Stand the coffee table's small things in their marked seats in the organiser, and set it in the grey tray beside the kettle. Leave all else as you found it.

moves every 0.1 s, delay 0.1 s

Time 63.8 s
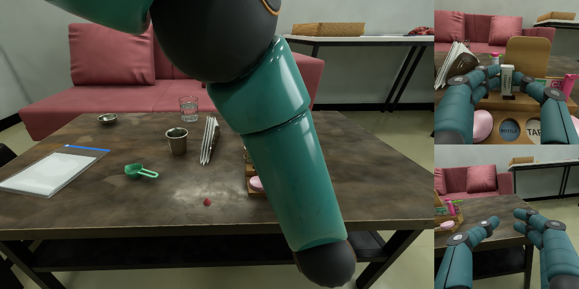C532 R610562294508500600600504492021t500480646i512518647m488518646e603521173 L535566342500502600600501500017t500518645i512483646m488483646e499500293 E514532

L505503502494500505500
L503503502496500504500
L502503501497500503500
L501503501
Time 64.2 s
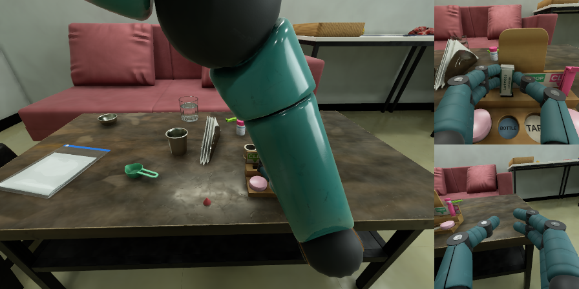C532 R610562294508500600600504492021t500480646i512518647m488518646e603521173 L537567343500509600600509499017t500518645i512483646m488483646e499497295 E514532

L501503501
L501503500
L501502500
L500503500502500498500
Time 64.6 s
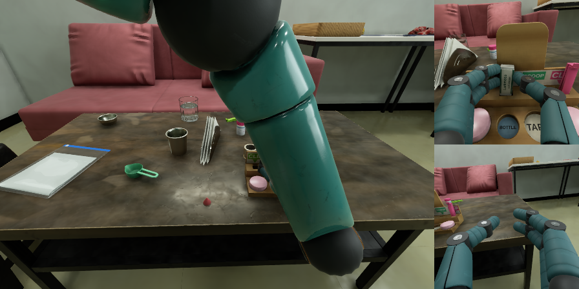C532 R610562294508500600600504492021t500480646i512518647m488518646e603521173 L537568344500511599599510499017t500518645i512483646m488483646e499498294 E514532

L499503499504500496500
L499503498505500495500
L499503499505500495500
L498503498504500495500
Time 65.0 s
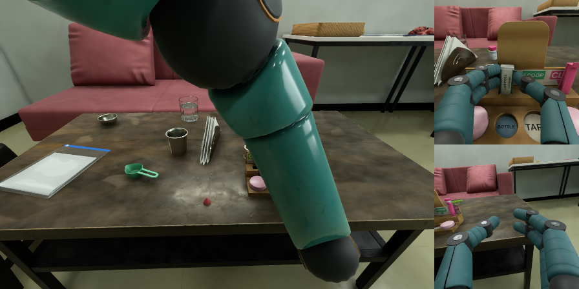C532 R610562294508500600600504492021t500480646i512518647m488518646e603521173 L537569343500506600600505499017t500518645i512483646m488483646e499502292 E514532

L498503498504500496500
L499501499503500498500
hold
hold
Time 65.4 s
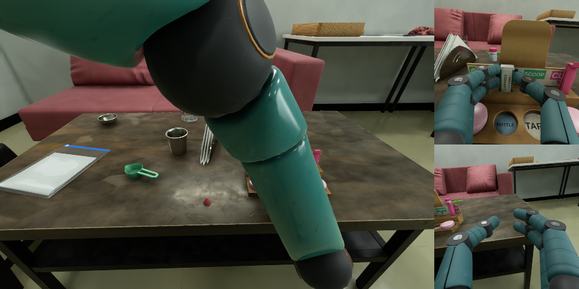C532 R610562294508500600600504492021t500480646i512518647m488518646e603521173 L536570343501500600600500499017t500518645i512483646m488483646e498506289 E514532

hold
L500504500
L500507500
L500506500
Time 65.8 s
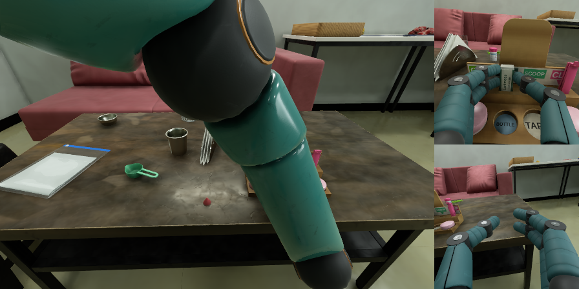C532 R610562294508500600600504492021t500480646i512518647m488518646e603521173 L536571343500500600600500500017t500518645i512483646m488483646e498507289 E514532

hold
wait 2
Lt500496499i500503499m500503499
Lt500501500i500501500m500501500
Lt500501500i500498500m500498500
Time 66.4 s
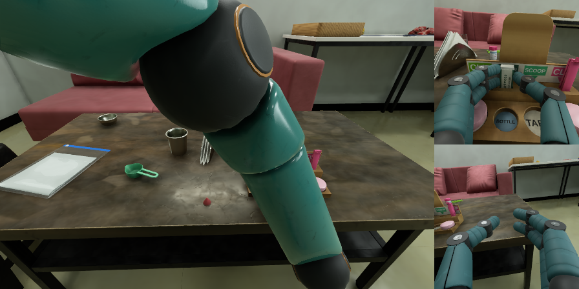C532 R610562294508500600600504492021t500480646i512518647m488518646e603521173 L536572343500500600600500500017t500518645i512483646m488483646e497508288 E514532

Lt500502500i500497500m500497500
Lt500503500i500496500m500496500
Lt500503500i500496500m500496500
Lt500503500
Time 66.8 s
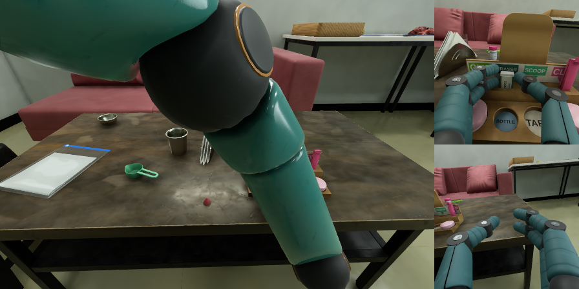C532 R610562294508500600600504492021t500480646i512518647m488518646e603521173 L536572343500500600600500500024t500521645i512480646m488480647e497508288 E514532

Lm500498500
Li500499500
Lt500501500i500499500m500499500
L500499496
L500497488
L501492482
